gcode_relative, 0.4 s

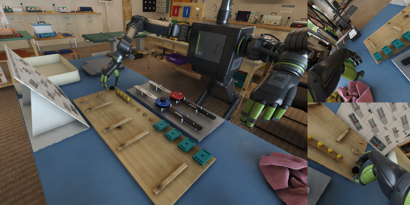R 560 -282 34, -1 -1 -100, 100 0 -1, 41, tips 15 19 124, 24 75 125, 6 75 125, -10 40 66, -21 39 59. L 481 392 182, 0 1 -100, -100 0 0, 25, tips 15 -27 124, 24 -67 125, 6 -67 125, -10 -40 66, -21 -39 60. Base. Camera 906 456 440, -57 -62 -55, -76 65 4

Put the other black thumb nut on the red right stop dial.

T1 G91 G1 X-0.7 Y0.3 Z-7.6 A0.0 B0.0 C0.0 S40.9
T2 G91 G1 X0.0 Y0.0 Z0.0 A0.0 B0.0 C0.0 S25.0
